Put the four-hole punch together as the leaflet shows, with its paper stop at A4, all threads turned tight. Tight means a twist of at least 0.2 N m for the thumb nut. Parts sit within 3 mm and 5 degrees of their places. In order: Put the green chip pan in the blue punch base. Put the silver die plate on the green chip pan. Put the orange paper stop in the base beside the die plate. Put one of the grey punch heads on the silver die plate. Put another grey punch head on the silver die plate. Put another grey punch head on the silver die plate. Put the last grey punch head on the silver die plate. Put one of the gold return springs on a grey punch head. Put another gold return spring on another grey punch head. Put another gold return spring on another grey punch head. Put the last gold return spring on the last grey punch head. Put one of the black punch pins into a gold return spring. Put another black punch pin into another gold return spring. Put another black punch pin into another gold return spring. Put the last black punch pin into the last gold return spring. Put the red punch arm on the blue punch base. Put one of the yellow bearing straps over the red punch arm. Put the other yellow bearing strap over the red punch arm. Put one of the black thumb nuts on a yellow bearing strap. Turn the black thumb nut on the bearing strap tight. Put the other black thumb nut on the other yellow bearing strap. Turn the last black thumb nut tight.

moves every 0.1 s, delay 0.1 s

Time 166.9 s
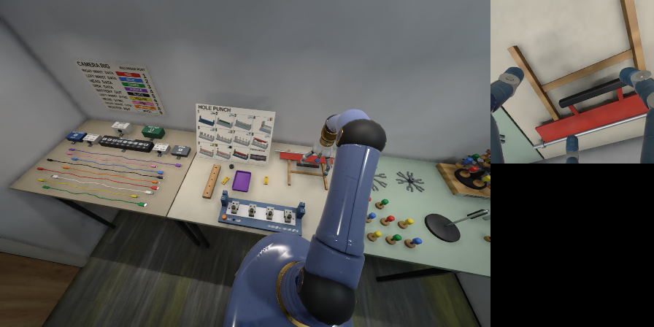C553 R588677396500600498440501580127t500428647i562536647m438535646e566576325

R497510554502475500500i501501500
R498508540502481500500
R499506526501487500500
R500502513501493500500
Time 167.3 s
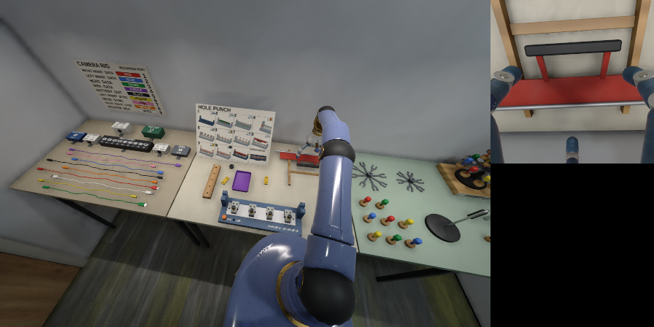C553 R587680411500600499422501562130t500427647i563536647m437537647e566603334

R500501505
hold
hold
hold
hold
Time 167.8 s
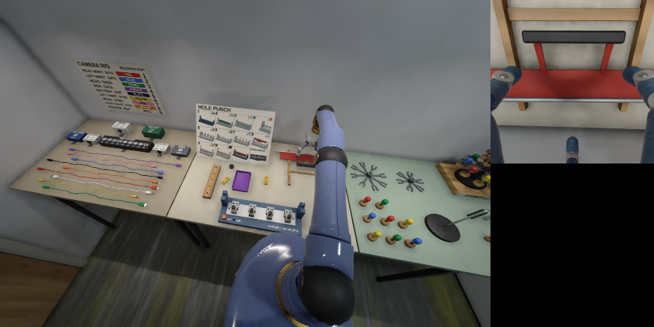C553 R587680412500600500422500562130t500427647i563536647m437537647e566606334

R500504500
R499510500501500500500
R499517500
R500519500
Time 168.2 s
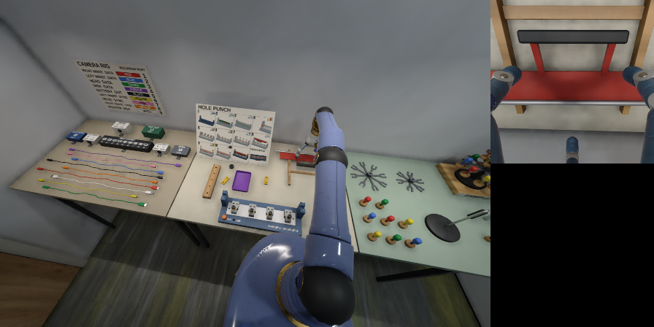C553 R587685412500600500422500562130t500427647i563536647m437537647e566606334

R500519500
R500516500
R500511500
R500507500
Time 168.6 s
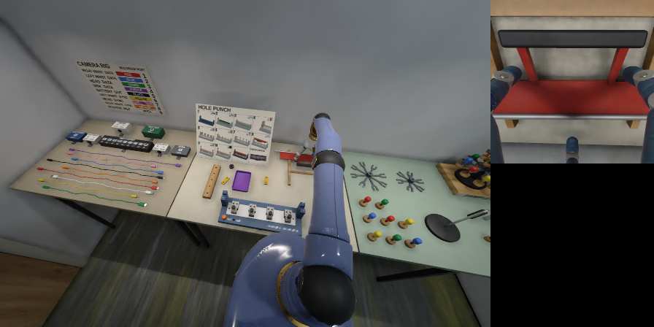C553 R587691412500600500422500562130t500427647i563536647m437537647e566611334

hold
R500501500
hold
hold
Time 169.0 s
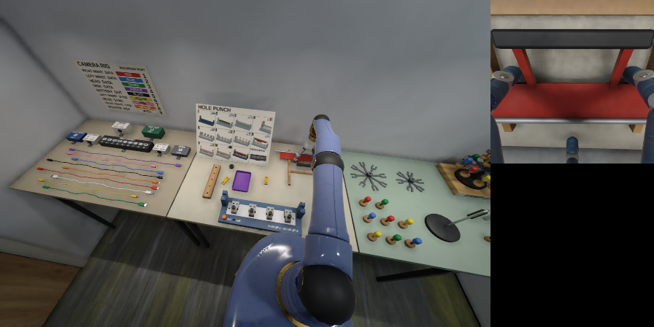C553 R587692412500600501422499562129t500427647i563536647m437537647e566612334

Rt500504500i498498500m502499500
Rt500506500i496497500m504497500
Ri496497500
Ri495498500m504498500
Ri495498500m504498500
Rt500501500i495498500m504498500
